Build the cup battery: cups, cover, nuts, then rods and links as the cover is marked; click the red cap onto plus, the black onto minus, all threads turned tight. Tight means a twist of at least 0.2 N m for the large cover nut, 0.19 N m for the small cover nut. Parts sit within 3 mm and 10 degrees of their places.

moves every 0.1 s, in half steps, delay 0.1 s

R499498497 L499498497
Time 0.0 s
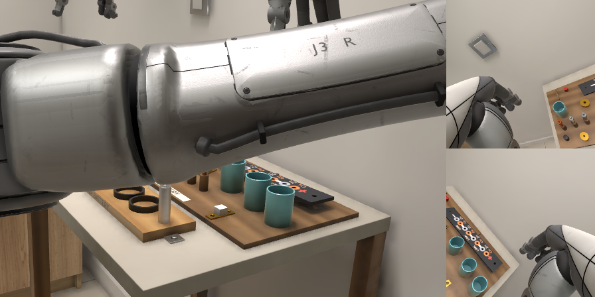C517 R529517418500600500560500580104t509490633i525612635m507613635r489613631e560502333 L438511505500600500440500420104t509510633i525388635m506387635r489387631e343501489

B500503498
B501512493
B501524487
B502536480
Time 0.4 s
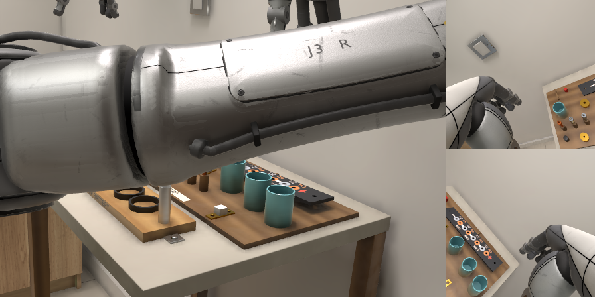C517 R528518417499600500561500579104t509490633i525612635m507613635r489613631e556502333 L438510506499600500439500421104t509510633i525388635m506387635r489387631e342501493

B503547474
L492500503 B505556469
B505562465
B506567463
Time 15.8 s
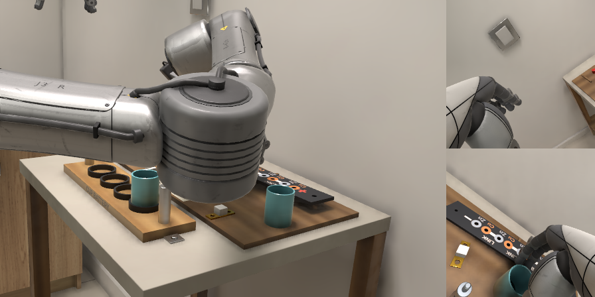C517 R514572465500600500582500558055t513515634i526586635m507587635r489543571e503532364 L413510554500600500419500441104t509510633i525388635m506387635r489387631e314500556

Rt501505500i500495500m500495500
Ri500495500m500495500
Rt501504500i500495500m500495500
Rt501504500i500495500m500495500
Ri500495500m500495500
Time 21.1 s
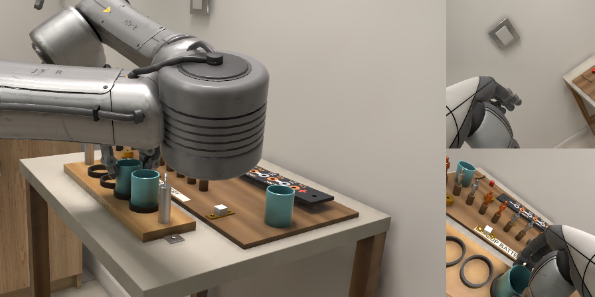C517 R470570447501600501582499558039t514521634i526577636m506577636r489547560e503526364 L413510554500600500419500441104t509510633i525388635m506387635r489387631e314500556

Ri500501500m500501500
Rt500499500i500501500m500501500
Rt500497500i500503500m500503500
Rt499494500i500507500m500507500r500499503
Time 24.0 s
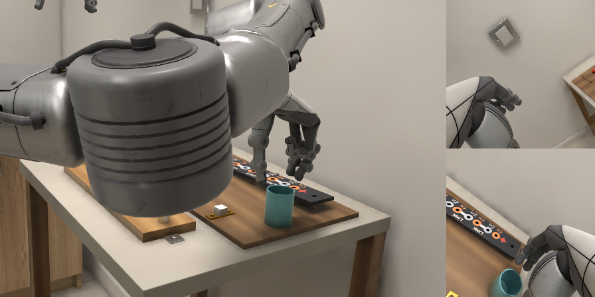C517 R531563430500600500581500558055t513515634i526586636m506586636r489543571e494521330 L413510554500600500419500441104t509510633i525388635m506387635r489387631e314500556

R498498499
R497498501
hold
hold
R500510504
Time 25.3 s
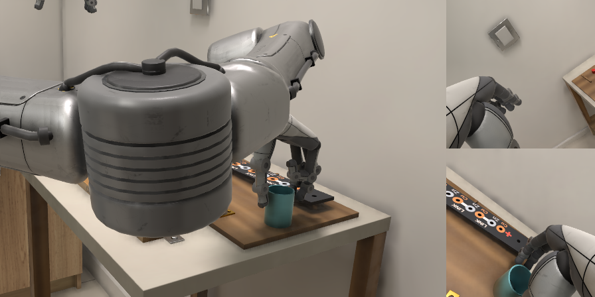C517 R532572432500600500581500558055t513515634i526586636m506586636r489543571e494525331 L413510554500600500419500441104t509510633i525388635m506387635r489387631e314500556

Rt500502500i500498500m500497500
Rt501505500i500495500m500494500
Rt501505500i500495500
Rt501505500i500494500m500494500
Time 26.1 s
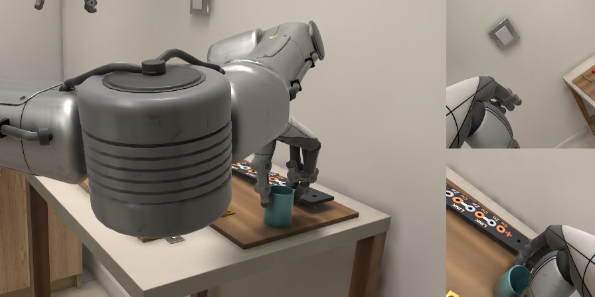C517 R532572432500600500581500558039t514520634i526576636m506576636r489543571e494525331 L413510554500600500419500441104t509510633i525388635m506387635r489387631e314500556

Rt501509499i499497500m500496499r500500499
Rt501516497i499495498m500494498r500500497
Rt501517497i499493498m500493498
Rt501517497i499491498m500491498r500500497
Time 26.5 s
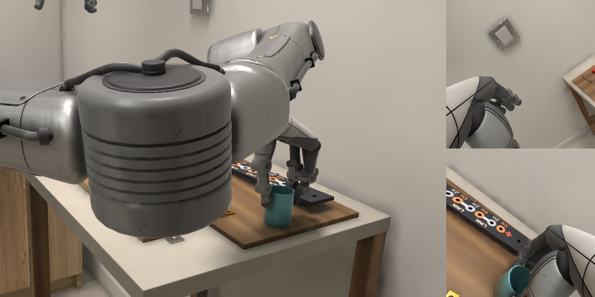C517 R532572432500600500581500558037t514523634i526576635m506575635r489543569e494525331 L413510554500600500419500441104t509510633i525388635m506387635r489387631e314500556

Rt501516497r500500497
Rt501516496r500500497
Rt501517496r500500497
Rt501517496r500501497
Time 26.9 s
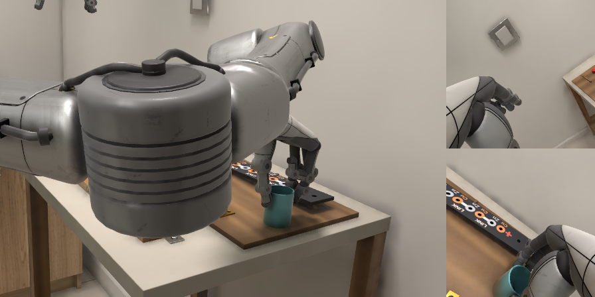C517 R532572432500600500581500558036t514523634i526575635m506575636r489544565e494525331 L413510554500600500419500441104t509510633i525388635m506387635r489387631e314500556

R498492499t501516497r500501497
R496484500t501516497
R479470507t501516497r500501498
R456456519499500502500t501516497
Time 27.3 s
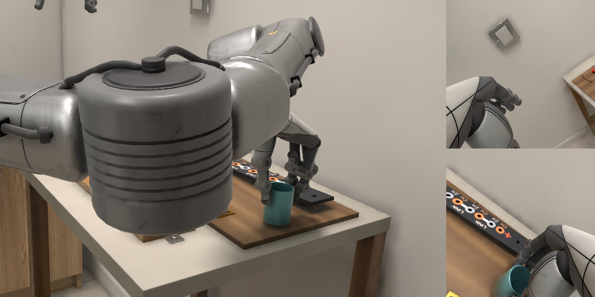C517 R530569432500600500581500558036t514523634i526575635m506575636r489545562e495524331 L413510554500600500419500441104t509510633i525388635m506387635r489387631e314500556

R432446527496500503500t501517497r500501499
R416442535496500505500t501518496i499491498m500491497r499501499
R408444538t501518496
R406448539498500504500t501518496
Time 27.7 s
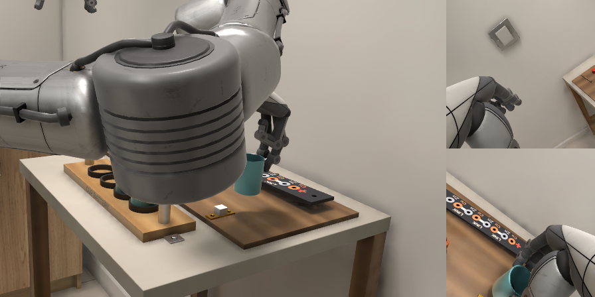C517 R515558439498600498581502558036t514523634i526575635m506575636r489546560e497520338 L413510554500600500419500441104t509510633i525388635m506387635r489387631e314500556

R404452538497500505500t501518496
R401456539t501518496
R400462541496500505500t501518496
R400468543496500505500t501518496
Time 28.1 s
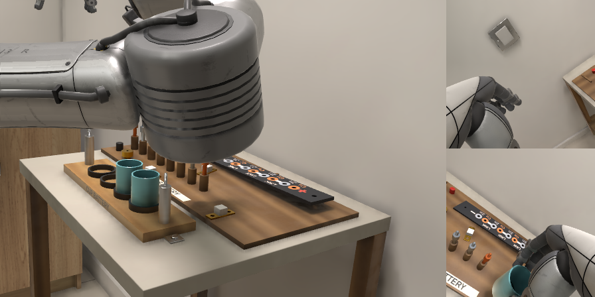C517 R495550447496600497582505558036t514523634i526575635m506575636r488546560e501516351 L413510554500600500419500441104t509510633i525388635m506387635r489387631e314500556

R397478544t501518496
R395490543497498505500t501518496e508476595
R401510539t501518496e501472589
R410530534497500505500t501518496e497470581
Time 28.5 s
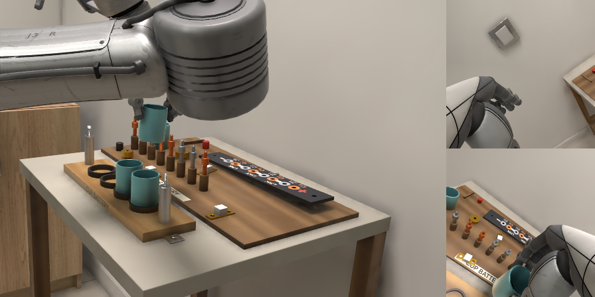C517 R474548455493600495581508558036t514523634i526575635m506575636r488546560e502510370 L413510554500600500419500441104t509510633i525388635m506387635r489387631e314500556

R429556528t501518496e497490565
R451572519498500504500t501518496e500518551
R474570508498498504500t501518496
R490554502t501518496
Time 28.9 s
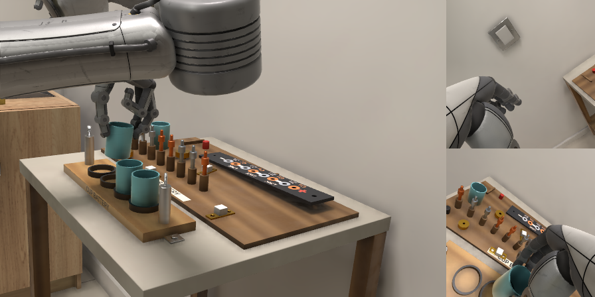C517 R463561460491599493581511558036t514523634i526575635m506575636r488546560e502512381 L413510554500600500419500441104t509510633i525388635m506387635r489387631e314500556

R496530498t501518496
Rt501518496
Rt501518496
Rt501518496
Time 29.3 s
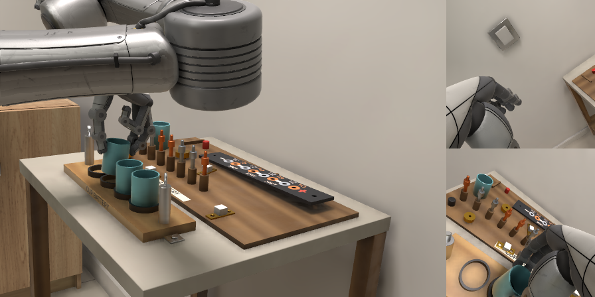C517 R463565460491599493581512558036t514523634i526575635m506575636r488546560e502514382 L413510554500600500419500441104t509510633i525388635m506387635r489387631e314500556

Rt501518496
Rt501518496
R502498496t501518496
Rt501518496
Rt501518496
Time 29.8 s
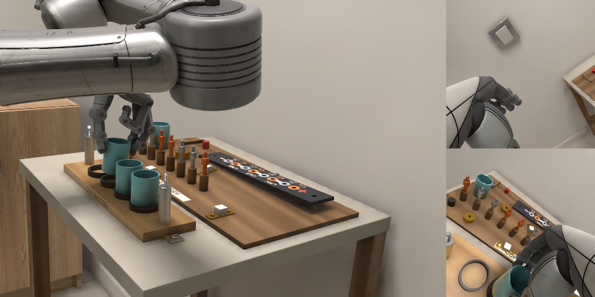C517 R463565460491599493581512558036t514523634i526575635m506575636r488546560e502514382 L413510554500600500419500441104t509510633i525388635m506387635r489387631e314500556

Rt501518496
R499500497t501518496
Rt501518496
R499504497498502499500t501518496
R497512496497502496500t501518496
R497518496498500495500t501518496
R497518496t501518496
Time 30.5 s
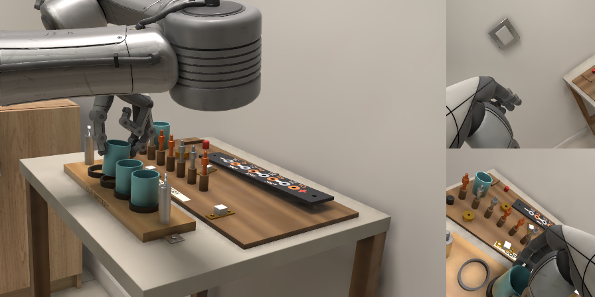C517 R463567460492599492581511557036t514523634i526575635m506575636r488546560e502515383 L413510554500600500419500441104t509510633i525388635m506387635r489387631e314500556

R500514496t501518496
R501506498t501518496
R503500499t501518496
Rt501518496
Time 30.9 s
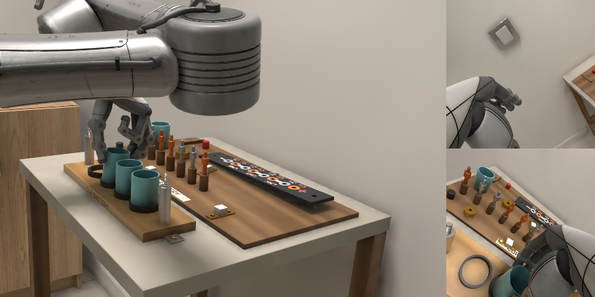C517 R463569460493599492581510557036t514523634i526575635m506575636r488546560e502516383 L413510554500600500419500441104t509510633i525388635m506387635r489387631e314500556

Rt501518496
Rt501518496
Rt501518496
R495500496504500495500t501518496
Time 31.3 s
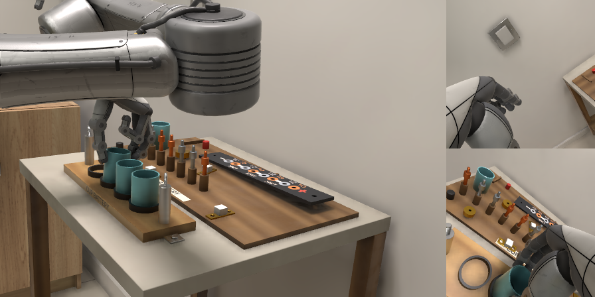C517 R463569460493599492581511557036t514523634i526575635m506575636r488546560e502516383 L413510554500600500419500441104t509510633i525388635m506387635r489387631e314500556

R489504490512500484500t501518496
R487506489514500480500t500509498i499496499m500495498
Rt500499500i500499500m500499500
R497500496i500501500m500501500
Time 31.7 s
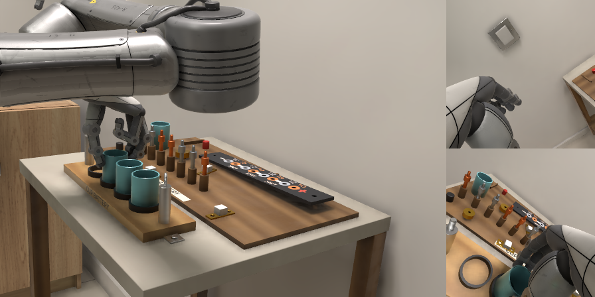C517 R462570459503600499582498558038t514521634i526575636m506575636r488546560e502516385 L413510554500600500419500441104t509510633i525388635m506387635r489387631e314500556

Rm500501500
Rt500501500i500501500m500501500
Rt500499500i500501500m500501500
Rt499496500i500506500m500506500r500500501
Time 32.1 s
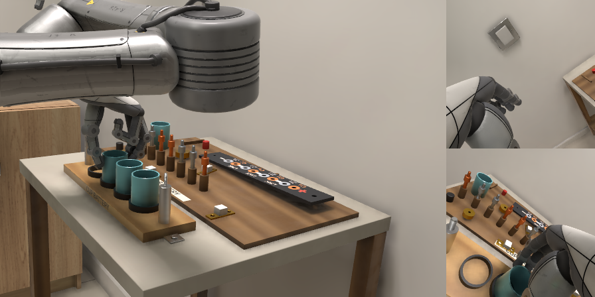C517 R462570459503600499582499558041t514520634i526577636m506577636r488546560e502516385 L413510554500600500419500441104t509510633i525388635m506387635r489387631e314500556

Rt499493500i500509500m500510500r500498505
Rt499495500m500508500r501499506
Rt500499500r501499506
Rr500499506
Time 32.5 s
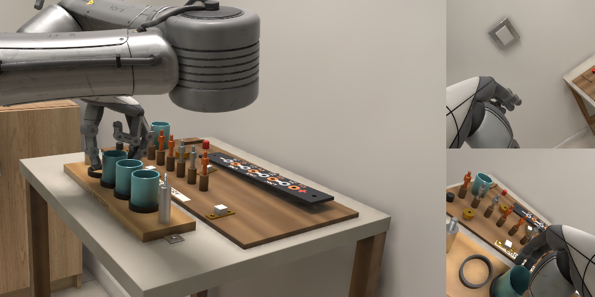C517 R462570459503600499582499558055t513515634i526586636m507586636r489545566e502516385 L413510554500600500419500441104t509510633i525388635m506387635r489387631e314500556

Rm500499500
Rt500501500r500499503
hold
hold
R499484497
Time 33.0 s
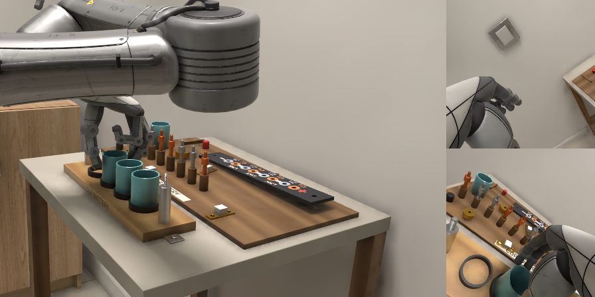C517 R462570459503600498582499558054t513516634i526586636m506585636r489543571e502516385 L413510554500600500419500441104t509510633i525388635m506387635r489387631e314500556

R500468500
R503460517500498500500
R508462539500496500500t500499500i499501500m500501500
R514468569502494501500
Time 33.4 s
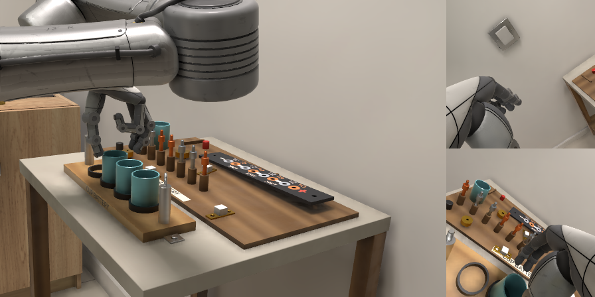C517 R463563463503600498581499559054t513516634i526586636m506586636r489543571e502512387 L413510554500600500419500441104t509510633i525388635m506387635r489387631e314500556

R517474593502492501500
R520480605502492501500m500501499
R520486610502492501500
R520488612502492501500
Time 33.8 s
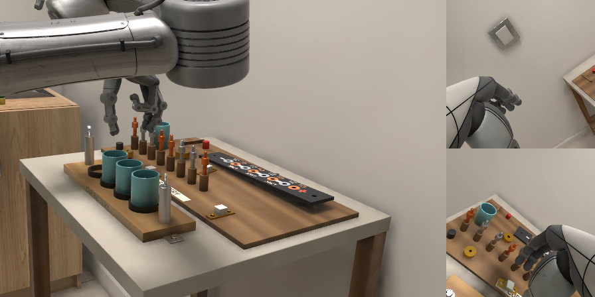C517 R466559484501600498578500563055t513515634i525587636m507587635r489543571e499511399 L413511554500600500419500441104t509510633i525388635m506387635r489387631e314500556

R521492612504492502500
R522496611504490500500
R523500609504490500500
R519504604504492500500
